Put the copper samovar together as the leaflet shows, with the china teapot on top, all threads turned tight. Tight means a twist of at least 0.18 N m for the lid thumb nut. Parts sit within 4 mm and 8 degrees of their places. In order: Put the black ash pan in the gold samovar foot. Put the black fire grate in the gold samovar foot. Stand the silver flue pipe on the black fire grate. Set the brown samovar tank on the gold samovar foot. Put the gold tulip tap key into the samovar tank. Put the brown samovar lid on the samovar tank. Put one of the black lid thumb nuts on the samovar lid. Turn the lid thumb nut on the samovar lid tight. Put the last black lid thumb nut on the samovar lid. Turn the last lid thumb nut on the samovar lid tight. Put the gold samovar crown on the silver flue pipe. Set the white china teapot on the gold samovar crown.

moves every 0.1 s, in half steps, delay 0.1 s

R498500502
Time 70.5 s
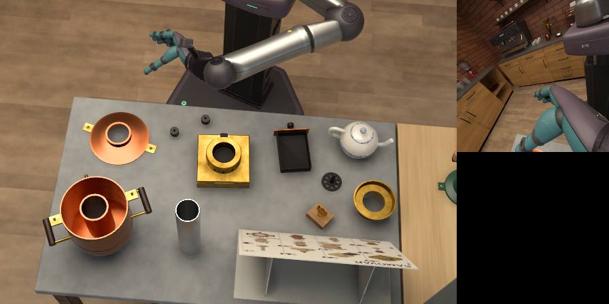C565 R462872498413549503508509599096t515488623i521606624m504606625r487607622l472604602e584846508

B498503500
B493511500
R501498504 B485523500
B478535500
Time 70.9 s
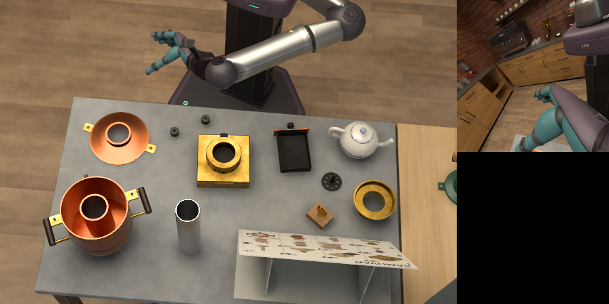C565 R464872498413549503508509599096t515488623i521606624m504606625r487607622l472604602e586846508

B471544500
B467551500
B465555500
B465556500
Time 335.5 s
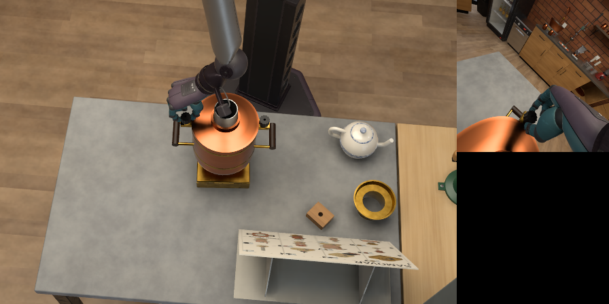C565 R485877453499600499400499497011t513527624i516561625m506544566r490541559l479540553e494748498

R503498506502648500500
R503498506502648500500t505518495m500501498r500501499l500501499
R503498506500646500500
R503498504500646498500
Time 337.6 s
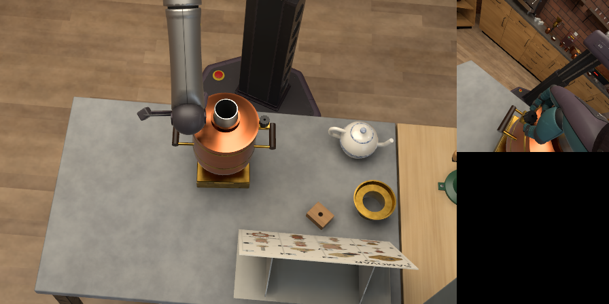C565 R485877454499600500492500600019t515522624i515568626m506545563r490541557l478542552e485768493

R500496502500356500500t500502500l500499503
R500496502500354500500m500500505r500500502l501498504
R500498502502354500500m500500502r500500502
R500498502502354502500m500500502r500500502l501499503
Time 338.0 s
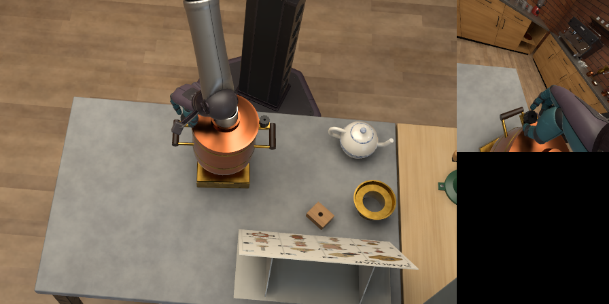C565 R485877454500600500427500569018t515523624i516570626m506543572r490540562l478539556e490760493

R500498500500354502500r500500502
R502498502500354500500r500500502
R503498504500354500500r500500502e482450550
R505498505502354500500
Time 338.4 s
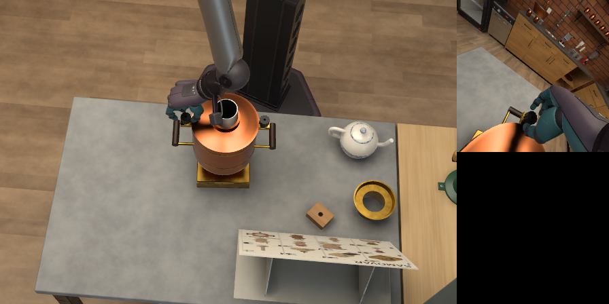C565 R485877453499600500400499499018t515523624i516570626m506543574r490540565l479538559e492751498

R505500505502354498500e447474570
R503500506502356498500
R503500508500362498500
R501498508500376498500
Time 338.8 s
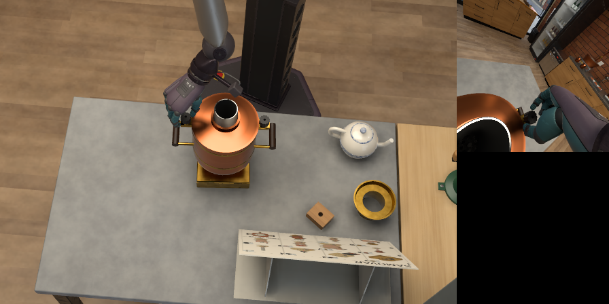C565 R485877453499600501429500430018t515523624i516570626m506543574r490540566l479538559e486745507

R499498508498412500500
R497498507498448500500
hold
hold
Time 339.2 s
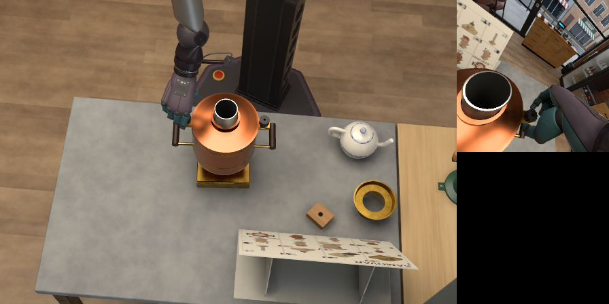C565 R486877454499600501476500403018t515523624i516570626m506543574r490540566l479538559e475746518

hold
hold
Rt500505500i500494500
R500500500500502498500
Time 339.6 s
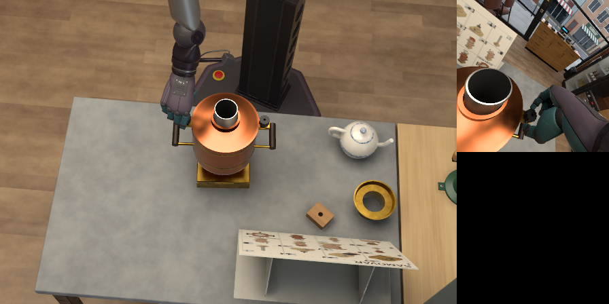C565 R485877453499600500479500402018t515523624i516570626m506543574r490540566l479538559e474747520

R502500500500504500500t500505500i500494500
R502500500500506500500t500504500i500498500
R502498502500518500500t500503499i500495499l500501500
R500498502500536500500t501509498i501490497m500500498r500500498l500501499e529492468
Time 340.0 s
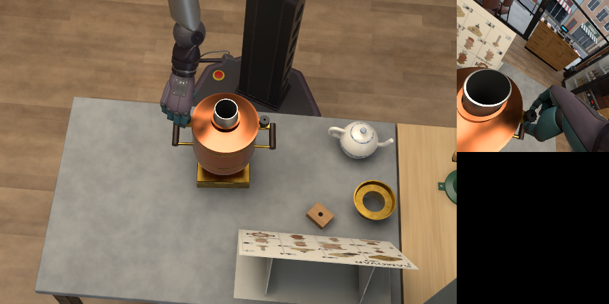C565 R485877453499600500477500403012t515527625i515565626m506543574r490540566l479538559e475747519

R500500502500572500500t502515496i502484495m500500497r500500497l501500497
R500500502500604500500t502516496i502484495m500500497l501500497e579488419
R500498502500628500500t502517495i502484495m500500497r500500497
R499498504500640502500t503517495m500500497r500500497l501500498e582506414
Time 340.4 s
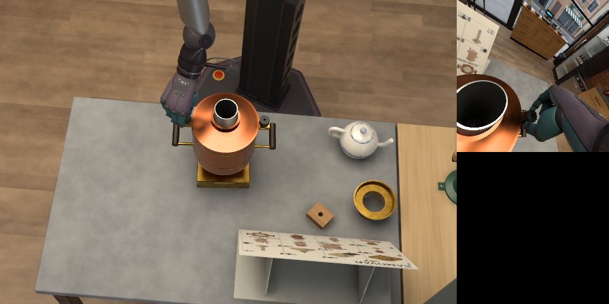C565 R485877453500600500451500413010t514528624i515563625m507543572r490540563l479539557e480745512

R499498504500646502500m500500497l500500498
R499498506500648502500t504517495i502486495m500500497r500500497l500500498
R501498506502648502500
R503500506502648502500t505518495i502487496m500500497r500501497l500501498
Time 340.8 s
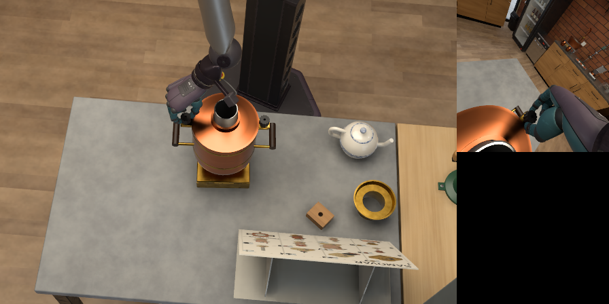C565 R485877453500600499405500468011t513527624i515562625m507544568r490540560l479539554e491747501

R503498506502648500500
R503498506502648500500m500500497r500501498l500501498
R503498504500646500500
R503500504500646500500
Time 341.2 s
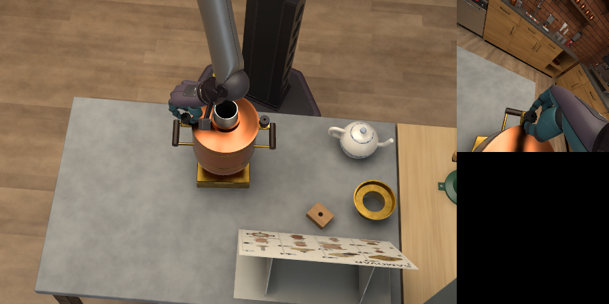C565 R485877454499600500410499543011t514527624i515562625m507544565r490541558l478540552e493755494

R503500504500646498500m500501498r500501499l500501499
R501498504500646498500
R500498502500638498500
R500498502500624498500r499501499l500501500e447550520
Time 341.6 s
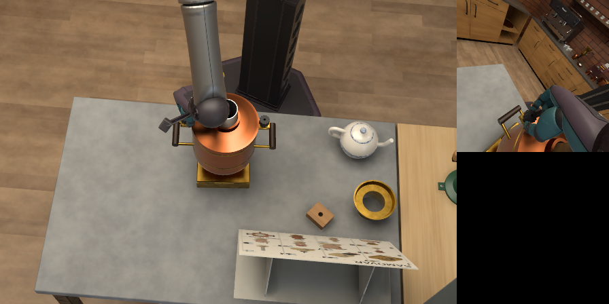C565 R486877454499600500465500593011t515528624i515563625m507545563r490542557l478541551e489764492

R498498502500588500500
hold
R498498502500522500500
hold
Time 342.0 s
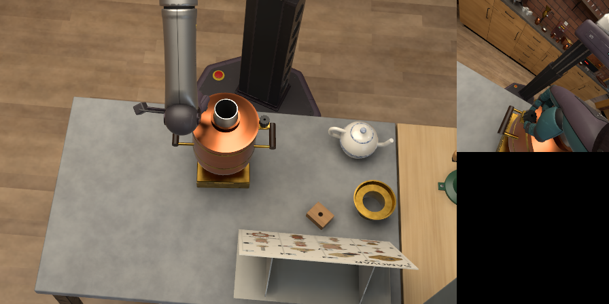C565 R486877454499600500517500598011t515528624i515563625m507545562r489542556l478542551e483770494

hold
hold
Rt502513497i502489497
R498498502500494500500t501504499i501496499
R498498502500484500500t500499500i500501500
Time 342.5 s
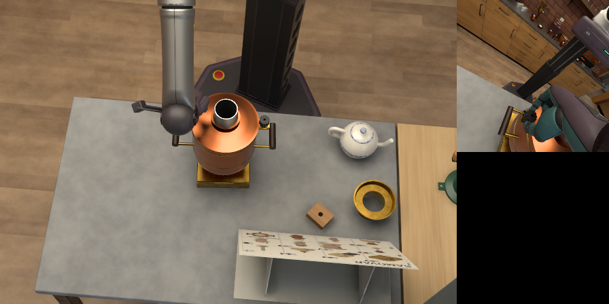C565 R486877454499600500521500598011t515528624i515563626m507545562r489542556l478542551e482770494

R498500502500466500500t500497500i499503500
R498500502500432500500t500495500i500505500
R498500502500398500500
R500498502500372500500t500499500i500504500m500500502r500499502l500499501
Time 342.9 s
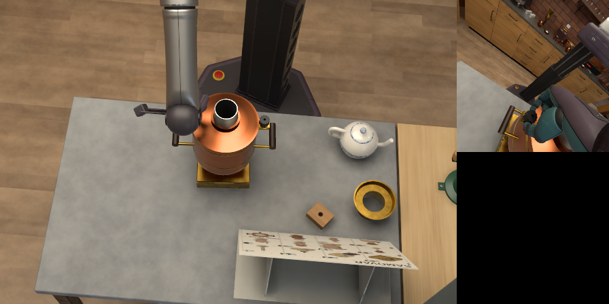C565 R486877454499600500506500600016t515525624i515566626m507545562r489542556l478542551e484770493

R500498502500360500500m500499507r501497503l501498505
R500496502500356500500m500498508r500498506l500499503
R498498502502354500500m499499507r500499504l501498505
R500498502502354502500m499500502r500500503l501499504
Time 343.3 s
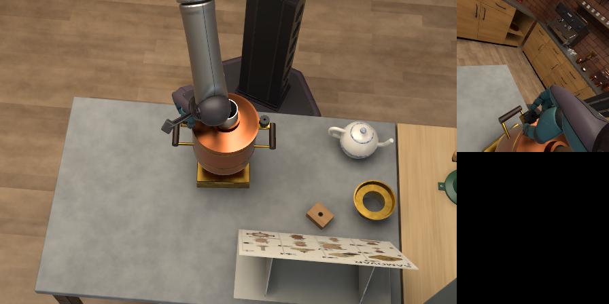C565 R485877454500600500442500581018t515523624i515570626m507543568r490540559l478540554e489763493

R500498502502354502500m500500502r500500502
R502498502500354500500m500500502r500500502
R502498502500354500500r500500502l500500502
R503498504500354500500m500500502r500500502
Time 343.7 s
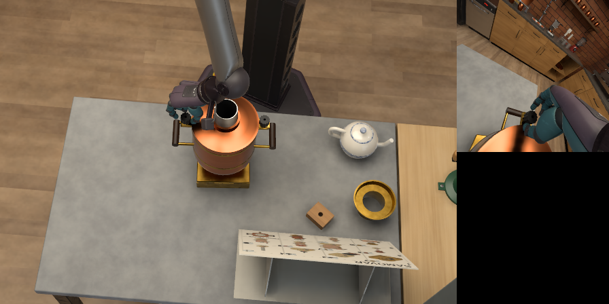C565 R485877453499600500402499518018t515523624i515570626m506543572r490540563l479539558e491753496

R505498503500354500500m500501502r500500502e469460556
R505498505502354498500
R505500505502356498500
R503500508502362498500e411502593
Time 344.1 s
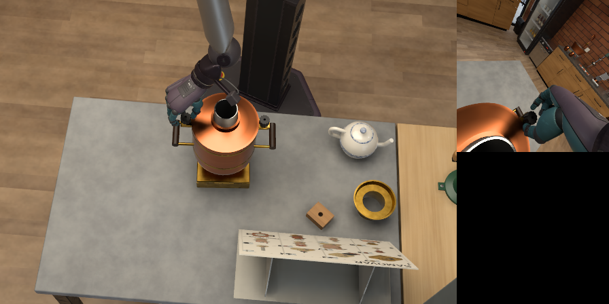C565 R485877452499600500417499445019t515523624i515570626m506543574r490540565l478539560e488746504

R501500508500376500500
R497498509500412500500
R497498507498448500500
hold
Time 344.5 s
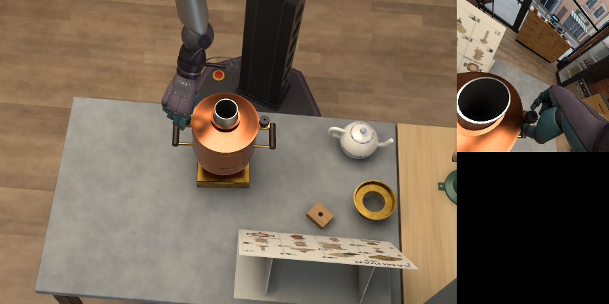C565 R486877453499600501469501405019t515523624i515570626m506544574r490540566l478539560e477746516

hold
hold
hold
Rt500505500i500494500
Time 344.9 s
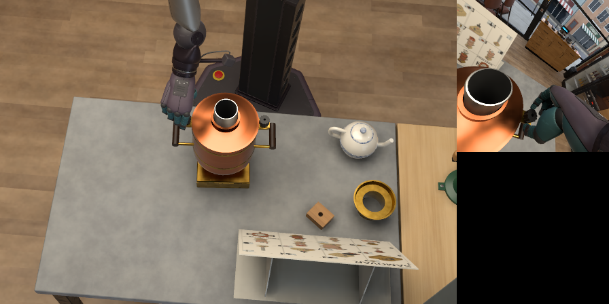C565 R485877453499600501479500402019t515523624i515570626m506544574r490540566l478539560e474747519

R500498500500502498500
Rt500505500i500493500
R500498500500506498500t500504500i501493500
R500498502500518500500t500503499i501495499
